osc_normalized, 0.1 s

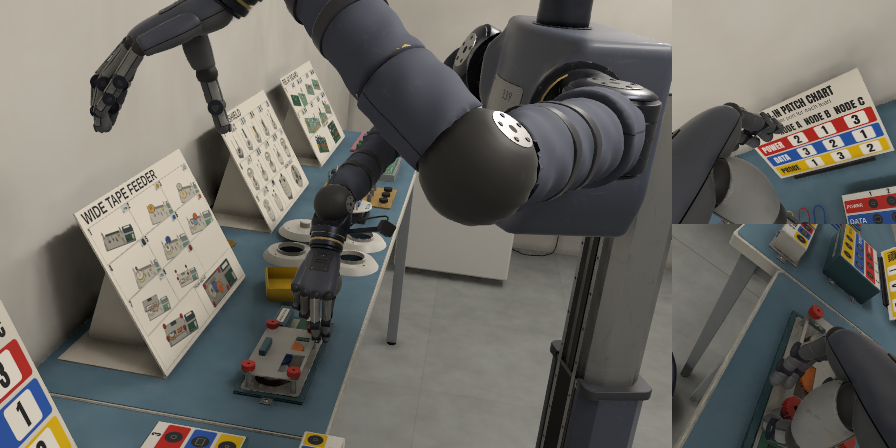R 325 -145 49, -2 1 -100, 32 95 0, 28, tips 15 26 124, 25 67 126, 10 71 126, -10 42 60, -22 40 55. L 556 255 505, 0 0 -100, -100 0 0, 96, tips 15 12 123, 21 -106 124, 4 -106 125, -13 -107 122, -28 -104 102. Base. Camera 476 1068 699, -12 -93 -35, -99 10 7

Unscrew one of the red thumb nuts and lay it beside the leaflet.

[-0.004, 0.000, 0.005, -0.006, -0.005, -0.258, 0.51, 0.000, 0.000, 0.000, 0.000, 0.000, 0.000, -0.004, -0.011, -0.006, 0.000, 0.000, 0.000, 0.000, 0.000, 0.000, 0.000, 0.000, 0.000, 0.000, 0.000, 0.000, -1.00, 0.000, 0.000, 0.000, 0.000, 0.000, 0.000, 0.000, 0.000, 0.000, 0.000, 0.000, 0.000, 0.000, 0.000, 0.000, 0.000, 0.000, 0.000]
